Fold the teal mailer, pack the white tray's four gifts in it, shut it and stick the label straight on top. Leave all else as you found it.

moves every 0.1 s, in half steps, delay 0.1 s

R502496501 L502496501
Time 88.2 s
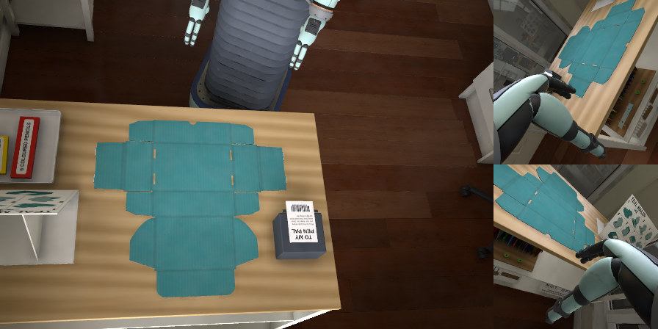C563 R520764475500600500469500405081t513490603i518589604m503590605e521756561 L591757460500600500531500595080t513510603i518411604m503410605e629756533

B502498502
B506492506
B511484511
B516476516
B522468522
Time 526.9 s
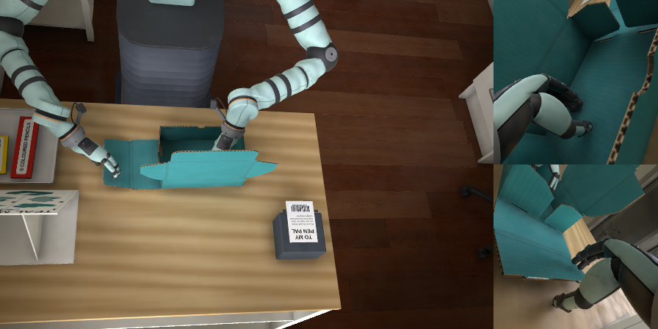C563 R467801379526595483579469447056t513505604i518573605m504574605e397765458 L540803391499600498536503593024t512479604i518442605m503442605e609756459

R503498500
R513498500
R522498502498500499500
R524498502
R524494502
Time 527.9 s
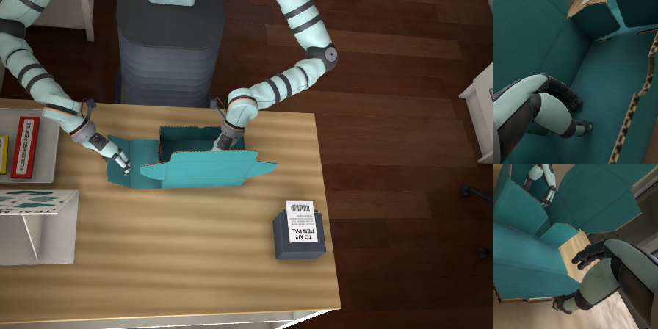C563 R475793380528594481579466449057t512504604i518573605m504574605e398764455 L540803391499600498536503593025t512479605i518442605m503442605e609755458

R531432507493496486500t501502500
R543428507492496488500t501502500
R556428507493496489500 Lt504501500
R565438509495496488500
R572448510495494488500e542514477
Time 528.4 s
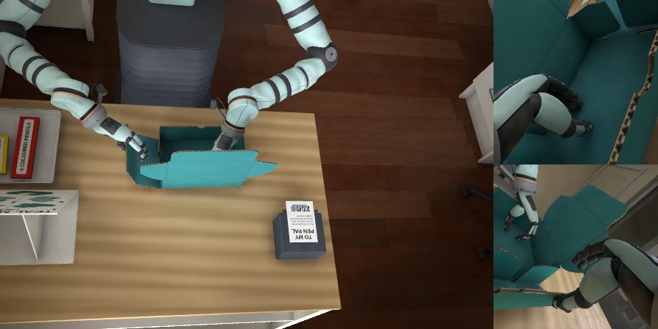C563 R487774382539589476576454455056t513505605i518573605m504574605e400762451 L540803391499600498536503593024t513479605i518442605m503442605e609755459

R576460511492494488500t501502500
R571472512493496489500
R543484507496498492500
R510496503
R479502513
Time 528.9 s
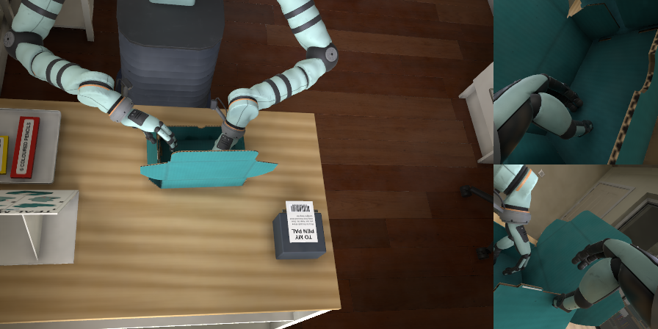C563 R503766385548584474573445460055t513505605i518573605m504574605e410765446 L540803391499600498536503593024t513479604i518442605m503442605e609755459

R459504528
R451504535 Lt503500501
R446504531
R435510513
R420514496e447478539
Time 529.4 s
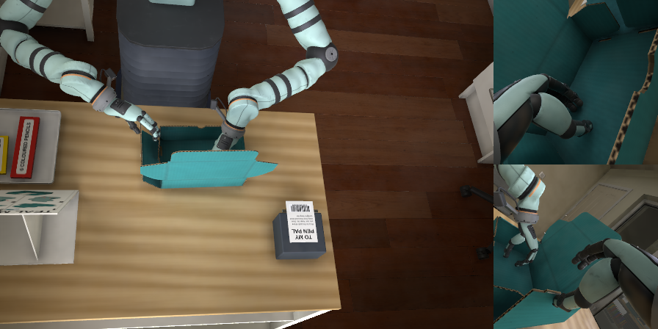C563 R490768392548583473573445460055t513506605i518573605m504574605e400765455 L540803391499600498536503593024t513479604i518442605m503442605e609755459

R410518490t500499500e451480540
R408522489e459482541
R418528490e472492537
R430534491e486504533
R443546494
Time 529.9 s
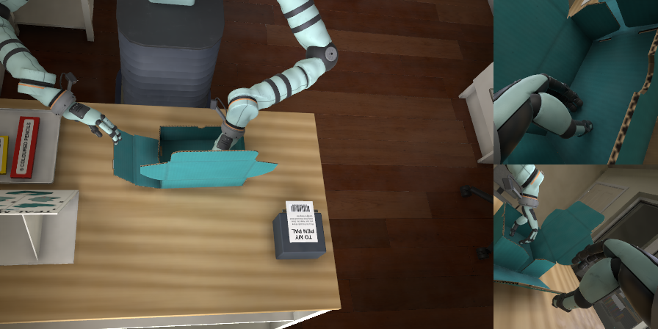C563 R467774389549583474573445460055t513505605i518573605m504574605e388760466 L540803391499600498536503593024t513479605i518442605m503442605e609755459

R455556494
R470566496
R483566499 Lt503501500
R493540499
R500512500
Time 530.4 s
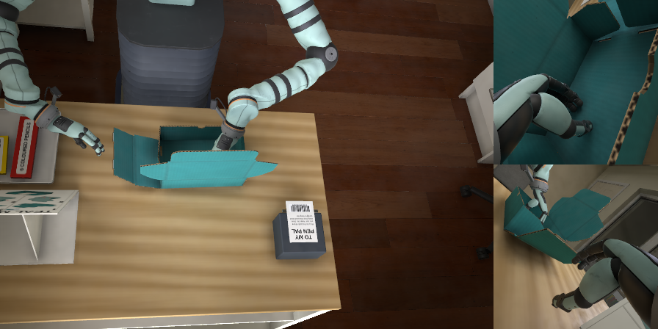C563 R457790388549583474573445460056t513505605i518573605m504574605e390767473 L540803391499600498536503593025t513479604i518442605m503442605e609755459

hold
hold
R525512505500500503500
R549524507
R553504508498500499500 Lt503500501
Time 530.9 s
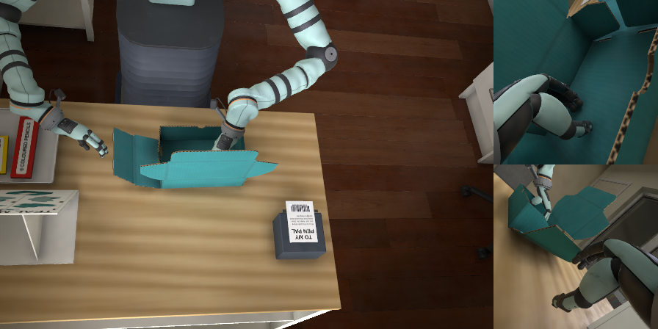C563 R461793389548584474574446460056t513505605i518573605m504574605e391768473 L540803391499600498536503593025t513480604i518442605m503442605e609755459

R549478507497500495500
R553462505496500492500
R560454505496500492500
R569456507496500492500
R575462507495500491500
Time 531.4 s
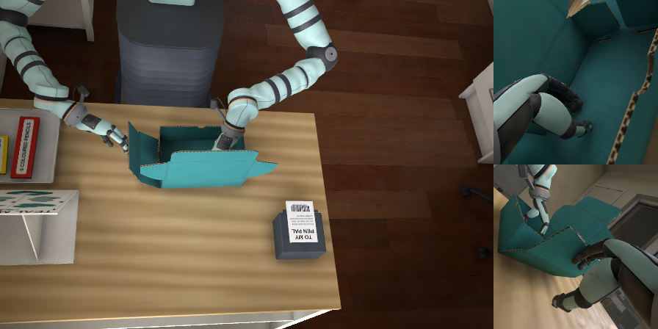C563 R476786390552580471570440461055t513505605i518573605m504574605e395771470 L540803391499600498536503593024t513479604i518442605m503442605e609755459

R570472509495500493500 Lt503500501
R562482507498500496500i500501500
R547490505500498497500
R535494505498498499500i500502500 Lt503501501
R529500503500496500500
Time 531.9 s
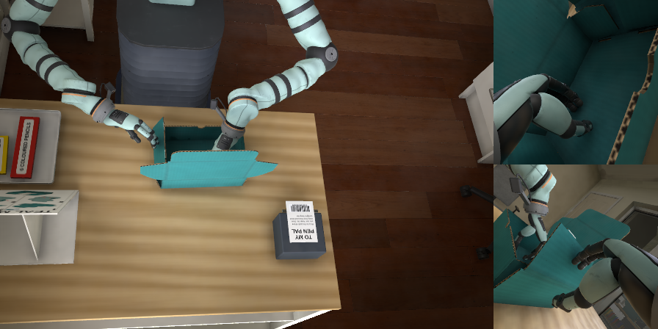C563 R493781392556577470568436463055t513505605i518573605m504574605e403774465 L540803391499600498536503593024t513479605i518442605m503442605e608755459

R527502502500492500500
R527504499500492500500
R527508499500492500500e521506487
R527510502500492503500i500501499
R527514502502494504500
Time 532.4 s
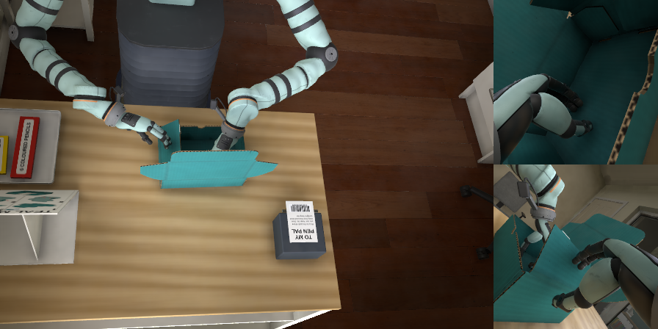C563 R500782393558577473570436468056t513505605i517574605m504574605e408775461 L540803391499600498536503593024t513479605i518442605m503442605e609755459

R524516502505496509500
R520518501507498516500
R514516501508498519500i501500501
R510512500508496519500
R507512498508494519500i500499501
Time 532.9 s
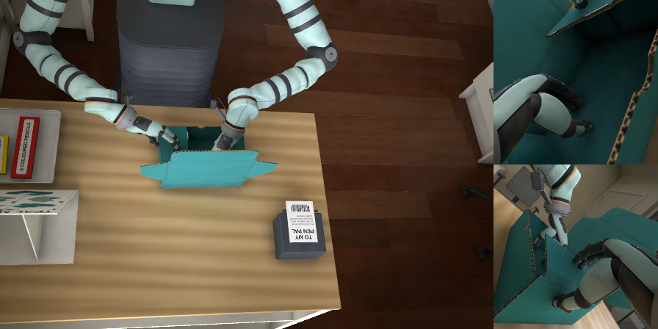C563 R505787393549585479578447468057t513505604i518575605m503574605e412774456 L540803391499600498536503593024t513479605i518442605m503442605e609755459

R507512498507494516500
R504506498505496509500i500499500
Rt500501500m500499501
hold
hold
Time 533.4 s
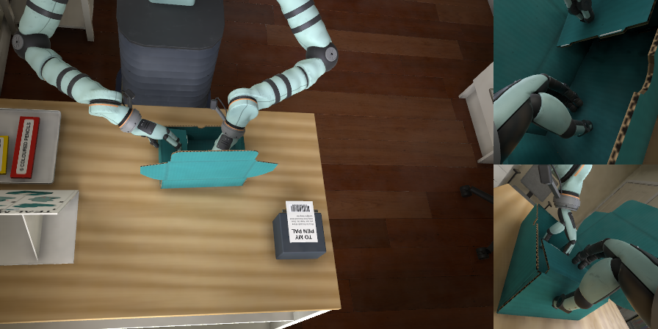C563 R506789393541590485584456468057t512504604i518574606m503574605e413771451 L540803391499600498536503593024t513479605i518442605m503442605e609755459

R501502498500498503500
R502506494500492510500i500496500m500500499
R503508490500486518500
R503510487504484524500i500496500
R501510486504484524500t500504500i500499500m500498500 Lt503502500
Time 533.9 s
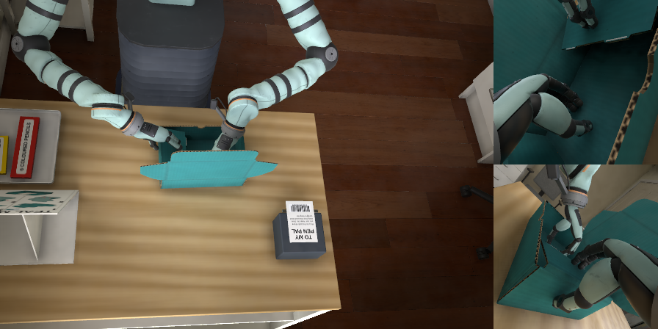C563 R506791392533594488590465475055t512505604i518571605m503574605e414768447 L540803391499600498536503593024t513479605i518442605m503442605e609755459

R500510490499484520500t501508500i499497500m500497501
R501510496496484515500t500508500i499496500m500497501
R501510496497484513500t500507500i500495500m500496500
R501512496497482513500t500506500i500495500m500496500
R499514494494478513500i500495500m500496500
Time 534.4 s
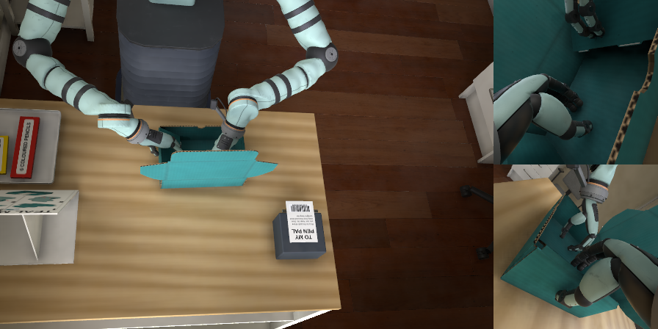C563 R506794390519598490597480490043t513513605i518567605m504570605e418762439 L540803391499600498536503593025t513480604i518442605m503442605e609755459

R498518493492474516500t500506499i500495499m500496499 Lt503501501
R498518493493476518500t500506499i500495499m500496499
R499516494493482515500t500506499i500495500m500496500
R498514496495490512500t500506499i500495500m500496500
R494510498498496509500t500507499i500495500
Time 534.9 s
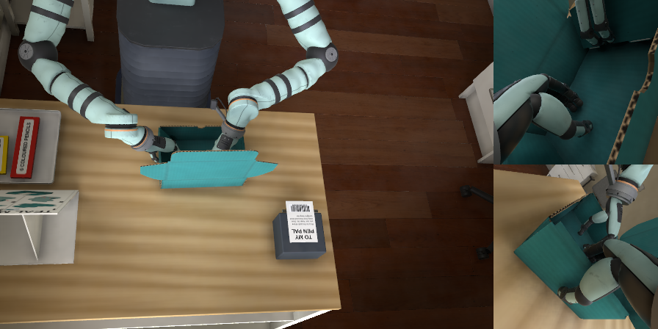C563 R505799388508599486599494511032t513518604i518561605m504564605e422759434 L540803391499600498536503593024t513479604i518442605m503442605e609755459

R493506499t500508499i500494499m500496500
R493504499501500498500t500508499i500492499m500496500
R491502498502502491500t500508498i500491498m500496499
R490502497502502488500t501509498i500489498m500496499
R490500500501500486500t501509498i500488497m500495499 Lt502502501
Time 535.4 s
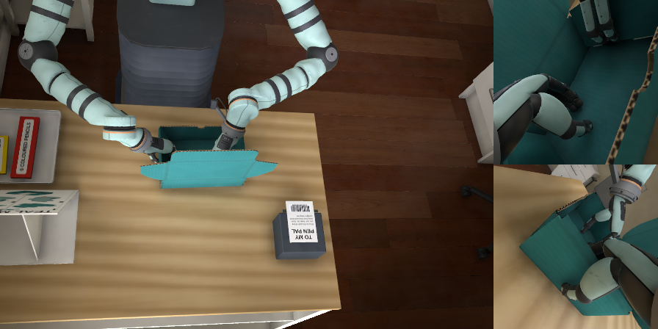C563 R504800388509599487599492512023t513524603i518560605m504560605e422759435 L540803391499600498536503593024t513479604i518442605m503442605e609755459

R490500500501500483500t501509498i499487497 Lt502502502
R488498498501500483500t501509497i499486496m500494498
R488498498501502486500t501510498i499485496m500493498
R490498497502502491500t501509498i499484496m500492498
R493498499500500497500 Lt500503501
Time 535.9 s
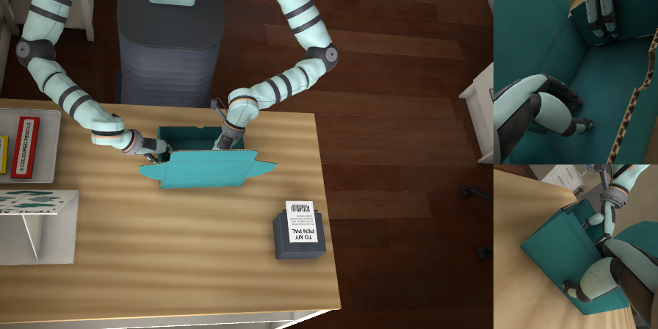C563 R502800388522597488597479512018t513528603i518558605m503559605e419763439 L540803391498600498536503593023t514478605i518442605m503442605e609755459

R497500500486500504500
R499502502473502511500 Lt499504500
R499502502469504513500
R499502502467504512500 Lt499505500
R500504500465504510500
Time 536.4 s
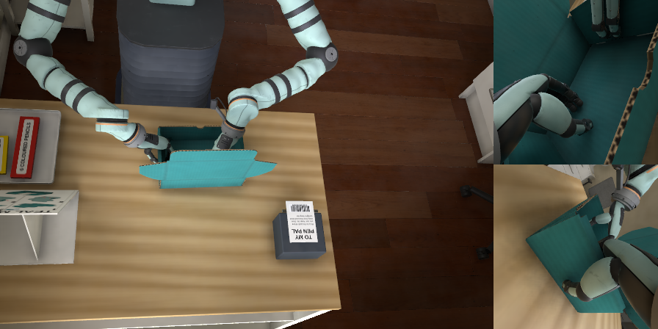C563 R502800388515594469598489514014t513529603i517555605m503556605e417764441 L540803391498600498536503593023t514478604i518442605m503442605e608756459

R500506500467502509500t502511497i500486495m500494498 Lt499505501
R499506502468502507500
R499506502471502507500e501528530 Lt498505501
R499508502473500504500t500512497 Lt498506501
R499512502475500502500
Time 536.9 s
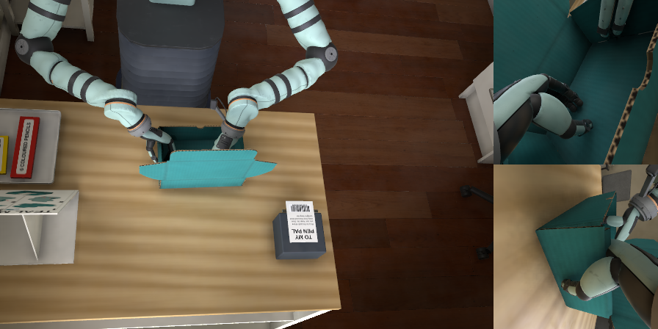C563 R502800388507582444599501514010t515529603i518552604m503552603e416768446 L540803391498600497536503593023t514478604i518442605m503442605e608756459

R497516500480500499500t500515495i499490498m500497500
R496518499486498499500t500516494i500491498
R496518499488498498500i500493498m500498500
Lt497507501
hold
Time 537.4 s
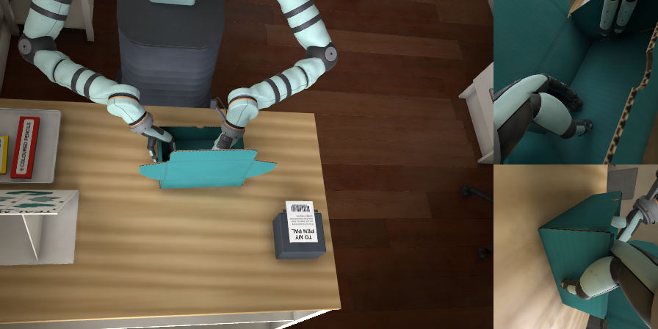C563 R502800388505578438599504512005t515529604i518546604m503548603e417771448 L540803391498600497536503593023t514478604i518442605m503442605e608756459

hold
R497516500
hold
hold
R497516500
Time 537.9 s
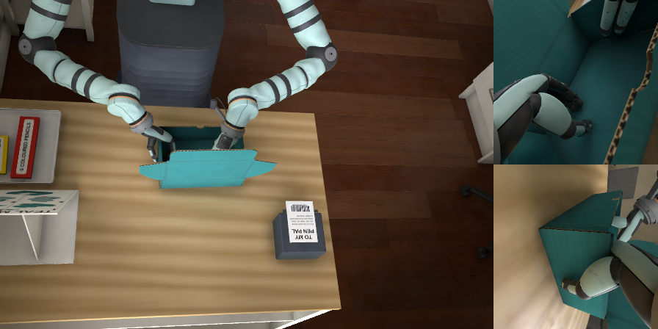C563 R502800388504578438599504512005t515529604i518546604m503548603e417771449 L540803391498600497536503593024t513478604i518442605m503442605e608756459

Lt497507502
hold
hold
R497518500t500510497i500496499 Lt497508501
R497520500t500502499i500499500
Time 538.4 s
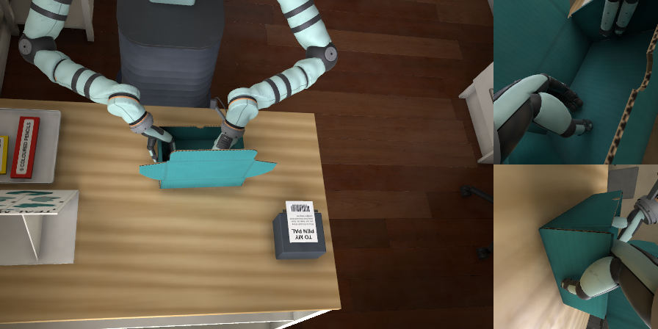C563 R502800388504578438599504512005t515529604i518546604m503548603e417771449 L540803391498600497536503593023t513478605i518442605m503442605e608756459

R497522500t500499500i500501500m500501500 Lt496508501
R497524500t500499500i500502500m500502500 Lt496509501
hold
hold
R496522499
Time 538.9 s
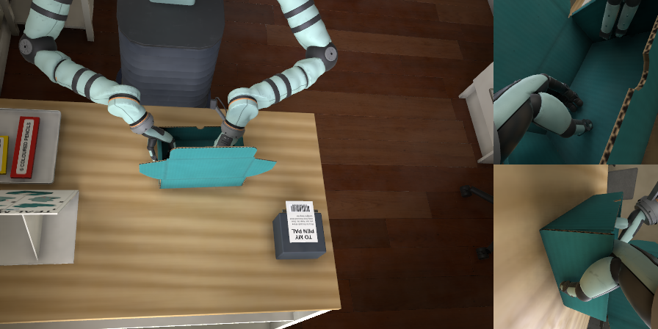C563 R503801388505578438599503512011t514525604i518548604m503549603e417771449 L540803391498600497536503593023t513478605i518442605m503442605e608756459

R493524499t501502499
R493524499t501503499 Lt496510500
hold
hold
Rt502504499 Lt495510501
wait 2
R494510498490496497500t501498500i500507501m500507501
R494496498495496496500t500490500i500514501m500514502
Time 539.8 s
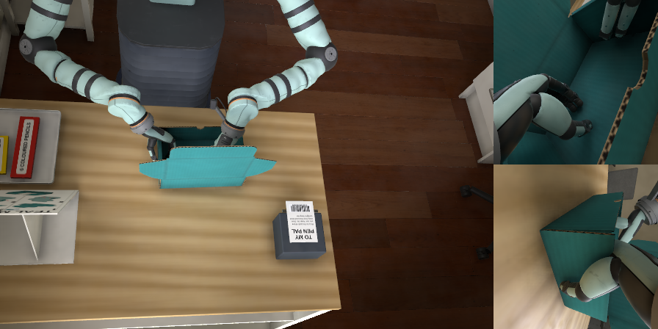C563 R503801388505579438599503512011t515525604i518548604m503550603e417771449 L540803391498600497536503593024t513479604i518442605m503442605e608756459

R494482495507498495500t499481500i500519501m500518502
R495470496521500497500t498480500i500519500m500518501 L505506504
R500462497530498499500t498487500i500513500 L505472504
R503458497533498501500 L505432504
R503454497534500502500 L502406504t501497500
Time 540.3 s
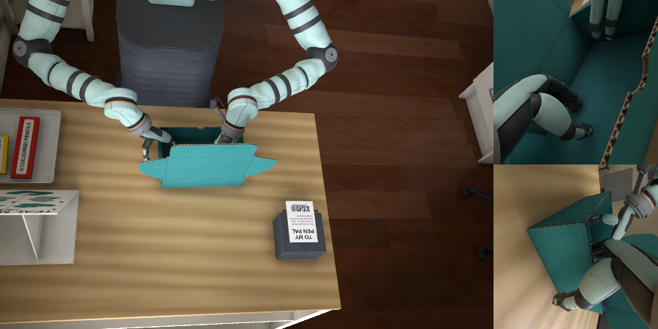C563 R502795387505589455599501514056t513505604i518573605m503573605e417762439 L540799391499600498536503593032t509487605i518442605m503442605e610752458

R498450499536500504500m500501500 L502402507t503493500
R487438497535500505500 L521412509496506502500
R473432496533500504500 L545426514492512504500t502496499
R445454501523502503500 L569448523491516505500
R415484505512502502500 L585470529488518508500t501499500
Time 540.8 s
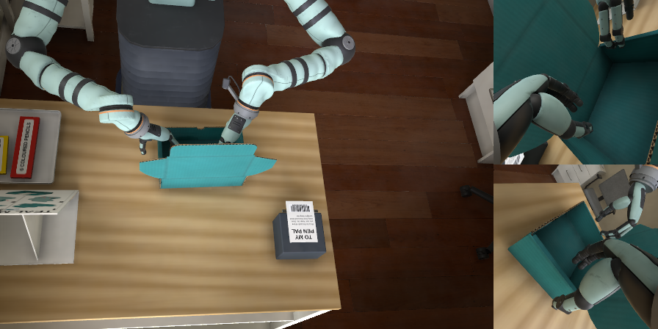C563 R498780387502599484599500514058t513503604i518574605m503574605e415747431 L547776393496600492541508591025t512480604i518442605m503442605e621739463

R401502507507502501500e439500533 L591476531487520510500
R397508506506502499500 L591478531486522507500
R398510507506502499500 L591478528486522507500
R398510507506504502500 L586480524488520508500
R398510504506504502500 L554488513492512506500
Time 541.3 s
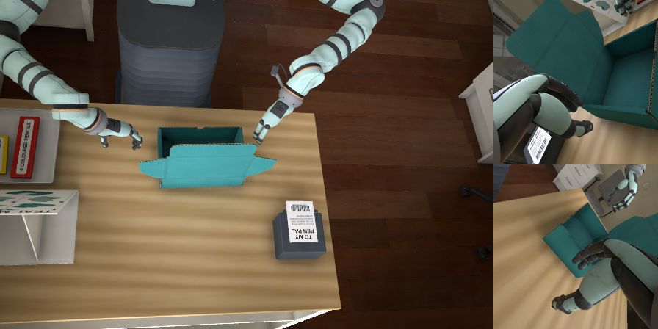C563 R474780388502599490599500512058t513503604i518574605m503574605e400747439 L570770400487598482556522580025t512480605i518442605m503442605e634725484

R400510506504502501500 L517494504
R400510506504502501500 L502498501
R400510506506502502500
R400508508506502502500
R401508510504502501500
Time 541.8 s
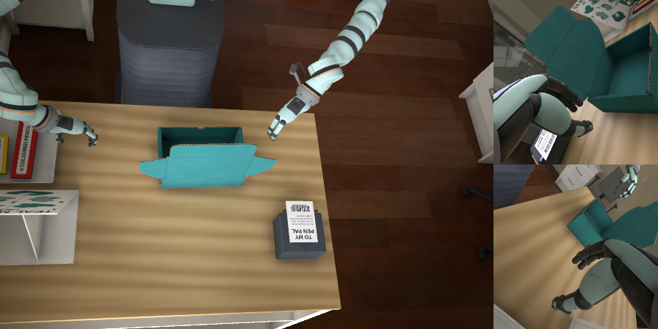C563 R446783389501600495600500509058t513503604i518574605m503574605e387743450 L576768402484597480559526576025t512480605i518442605m503442605e636719489

R404514507504502501500
R407524506506502502500
R412540506
R425550506503502503500
R457532506
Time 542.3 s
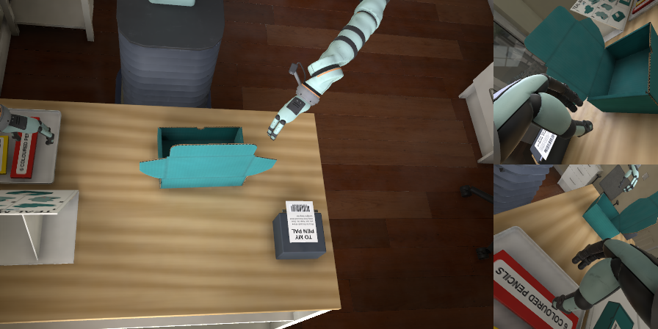C563 R419789391500600499600500507058t513503604i518574605m503574605e381741457 L576768402484597480559526576025t512480605i518442605m503442605e636719489

R486508504
hold
R502498501
hold
R502500504i500501500m500501500
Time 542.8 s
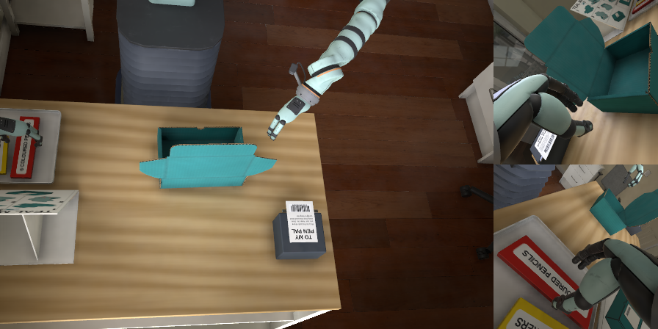C563 R413794391499600500600501507058t513503604i518574605m503574605e381742458 L576768402484597480559526576025t512480605i518442605m503442605e636719489

R502516517500502500500
R501530527501504498500
R502530520
R501526508
R500518503
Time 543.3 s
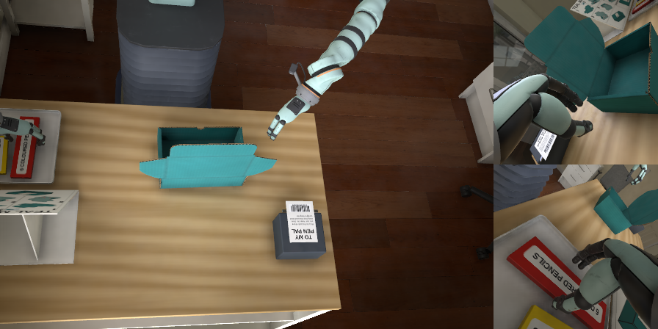C563 R414799395500600500600500505059t513503604i518575605m503575605e380744461 L576768402484597480559526576025t512480605i518442605m503442605e636719489

R499510502
R500504503
hold
hold
hold
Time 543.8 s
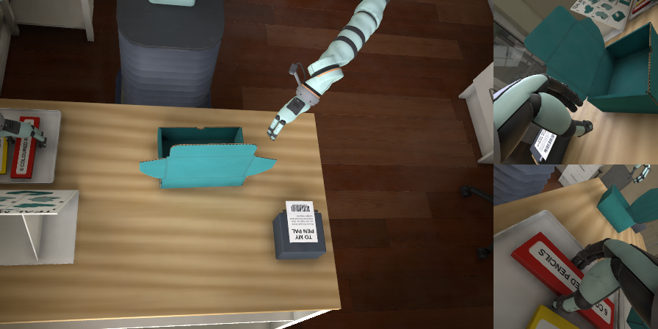C563 R414803395500600500600500505059t513503604i518575605m503575605e381746461 L576768402484597480559526576025t512480605i518442605m503442605e636719489

Rt500504500i500497500m500497500
Rt500510500i500491500m500492500
Rt500512500i500488500m500488500
Rt500503500i500499500m500499500
Rt501509500i499496500m501500500
Rt501517498i499492499m500499500
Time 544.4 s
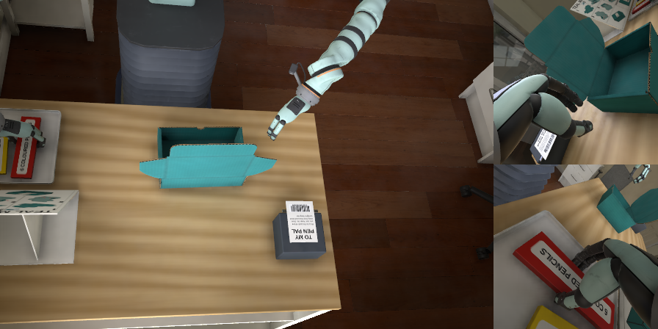C563 R414803395500600500600500505048t513509604i518569605m503569605e381746461 L576768402484597480559526576025t512480605i518442605m503442605e636719489

R500494500t501520497i499488498m500495499
R504470501500502500500t501518497
R513444500500506500500t501519497i500485498m500492499
R533438498500518500500
R552442496500530500500
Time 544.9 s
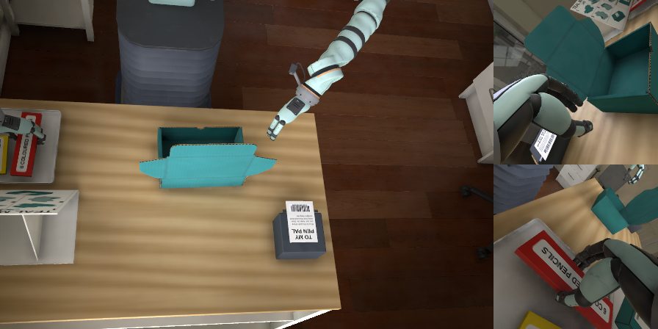C563 R416795395500600500600500501045t512512604i518569605m503569605e379743462 L576768402484597480559526576025t512480605i518442605m503442605e636719489

R563446495498534499500
R566450495498536499500
R570458493498536499500
R573468493500536497500
R576476493500536497500
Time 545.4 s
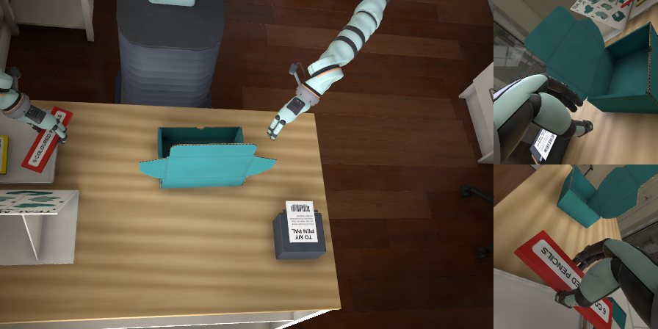C563 R434783393499600500595501468045t512511605i518568605m503569605e377737462 L576768402484597480559526576025t512480605i518442605m503442605e636719489

R578482494498536499500
R580488494500536500500e525518466
R583492493500536500500
R583492493498536499500
R582490492498536499500
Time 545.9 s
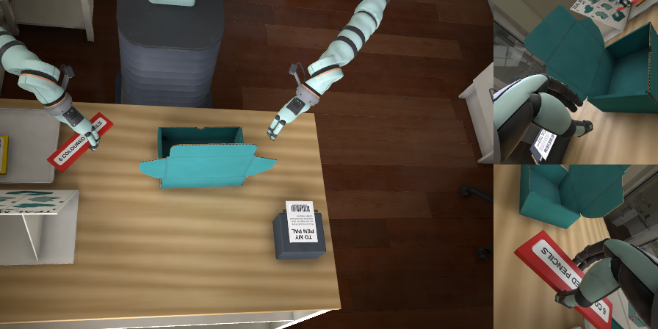C563 R456780391499600501578501438045t512511605i518568605m503569605e382739454 L576768402484597480559526576025t512480605i518442605m503442605e636719489

R583490493498536499500
R586490496498536499500
R592492498498534499500
R598494500498534499500t502520496i499487498m500494499
R603496504500530500500
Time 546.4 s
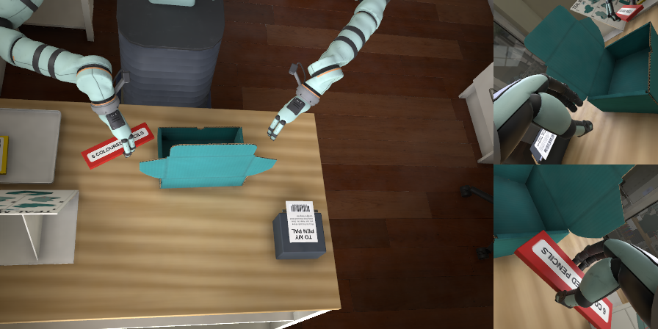C563 R481779389500600501553501415045t512511605i518568605m503569605e398745440 L576769402484597480559526576025t512480605i518442605m503442605e636719489

R603498507500526500500
R603500510498526499500
R605500511498524499500
R602498511499524502500
R602500511500524500500 L499496502
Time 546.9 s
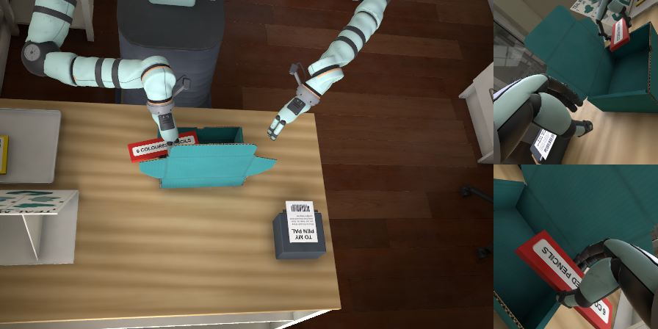C563 R510779390500600501529501404045t513511604i517568605m503569605e427750427 L577769402484597480559526576025t512480605i518442605m503442605e636719489

R602502511498522499500
R593510509498522499500
R563538502500516500500
R529568496
R509580492498502499500
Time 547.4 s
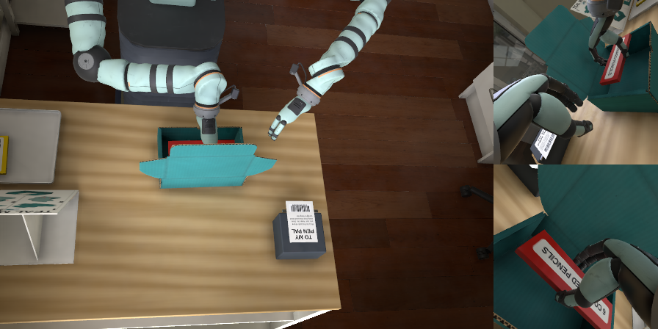C563 R533786392499600501511501401045t513511604i517568605m503569605e456750427 L577769402483597480559526576025t512480605i518442605m503442605e636719489

R500580490
R497562495
R496540499
R496518499
R496504502
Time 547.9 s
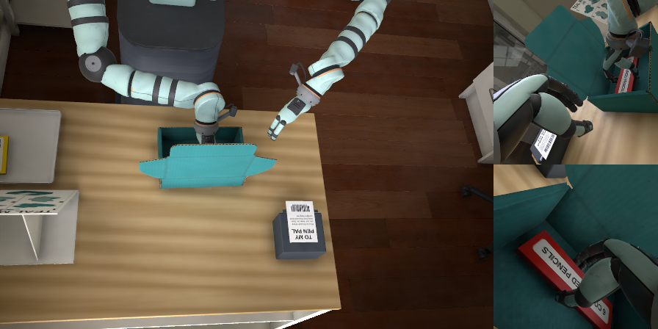C563 R534803390499600500510500401045t513511604i517568605m503569605e459756431 L577768402484597480559526576025t512480605i518442605m503442605e636719489

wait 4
R497496503
hold
R497496503
hold
hold
Rt500515498i500490499m500495499
Rt500505500i500497500m500498500
Rt500499500i500501500m500501500
Rt500499500i500501500
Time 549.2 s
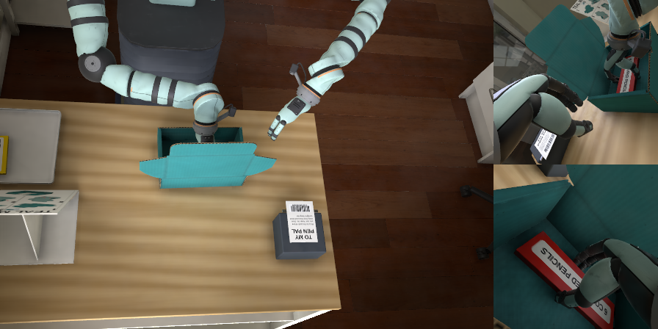C563 R534803390500600500510500401046t513510605i518569605m503569605e458756431 L577769402484597480559526576025t512480605i518442605m503442605e636719489

Rt500499500i500502500m500502500
Rt500498500i500502500m500503500
Rt500495500i500504500m500505500
Ri500503500m500503500
Rt500497500m500501500
hold
Rt500501500
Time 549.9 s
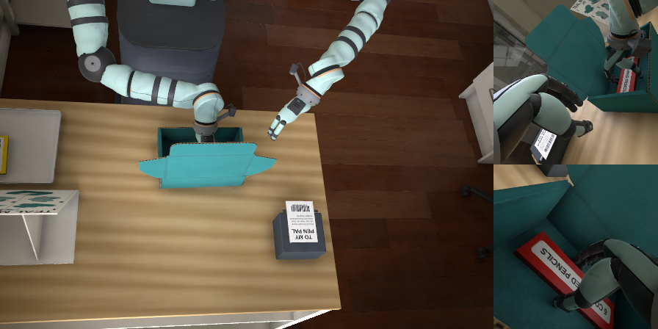C563 R534803390500600500510500401057t513504605i518574605m503574605e458756431 L577769402484597480559526576025t512480605i518442605m503442605e636719489

R496496502t500501500
hold
R499494502
R499488502
R499454502m501500500e497482487
R496418502e495472481
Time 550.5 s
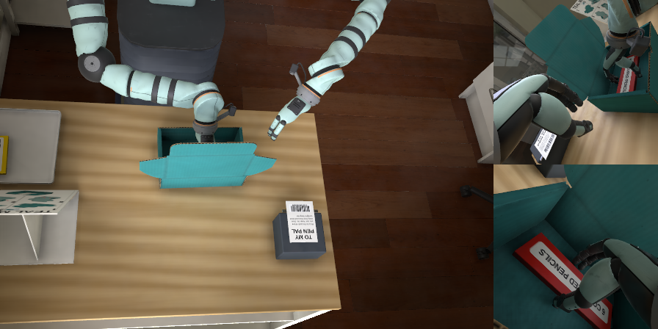C563 R534798390500600500510500401056t513505605i518574605m503574605e458754430 L577769402484597480559526576025t512480605i518442605m503442605e636719489

R487402503500498500500e490470481
R473406501500494500500
R439440499500488500500
R408476499502482501500
R392492499502480501500
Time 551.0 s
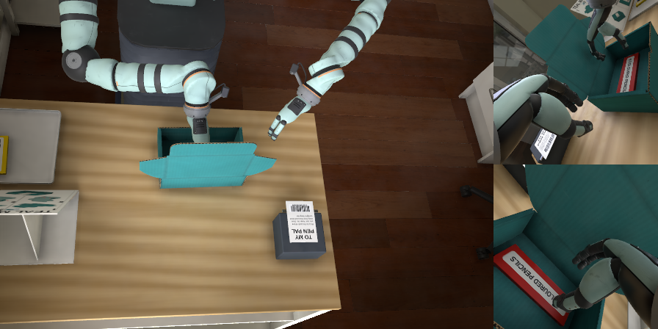C563 R524781390500600500517500402056t513505605i518574605m504574605e450750426 L577769402483597480559526576025t512480605i518442605m503442605e636719489

R392496499500480500500
R392496499500478500500
R392496499502478501500
R392498499502474501500
R393500498502470501500
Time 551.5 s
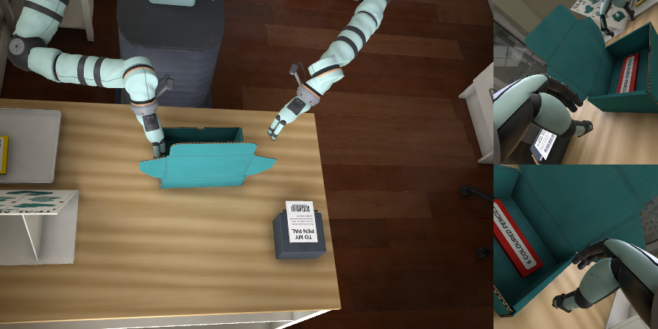C563 R495780389500600500538500407056t513505605i518574605m504574605e419750431 L577768402483597480559526576025t512480605i518442605m503442605e636719489

R399502497502468501500
R407504496500466500500
R412506497500464500500
R414506497502464501500
R417506497502464501500
